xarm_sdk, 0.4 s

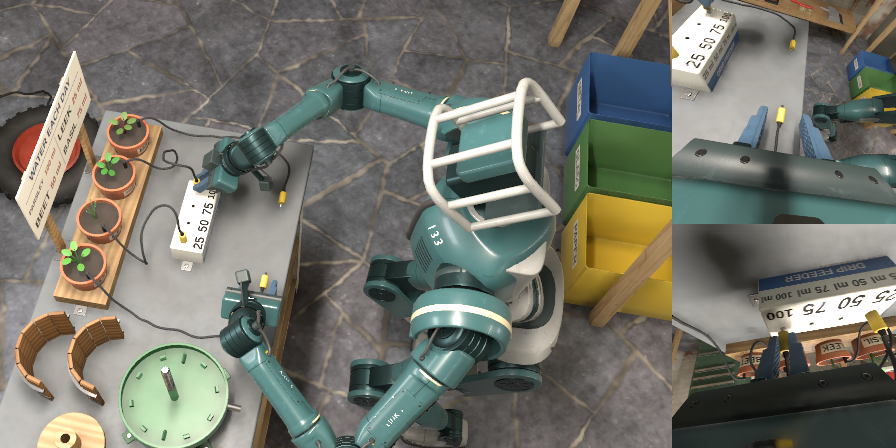R 614 -72 84, 60 6 -80, -9 100 0, 13. L 441 129 69, 1 -79 -61, -100 -1 0, 45. Base. Camera 270 814 1659, 2 -47 -88, -98 -17 7
right.set_servo_cartesian([614.5, -71.8, 84.3, -179.9, 37.2, -174.6])
right.set_gripper_position(104)
left.set_servo_cartesian([440.5, 128.8, 69.3, 180.0, -52.1, -89.5])
left.set_gripper_position(349)
base.move(0.0, 0.0, 0.0)

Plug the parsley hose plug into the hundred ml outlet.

right.set_servo_cartesian([614.3, -71.7, 67.4, -180.0, 36.9, -174.6])
right.set_gripper_position(2)
left.set_servo_cartesian([440.8, 128.9, 68.9, 179.9, -52.1, -89.4])
base.move(0.0, 0.1, 0.0)
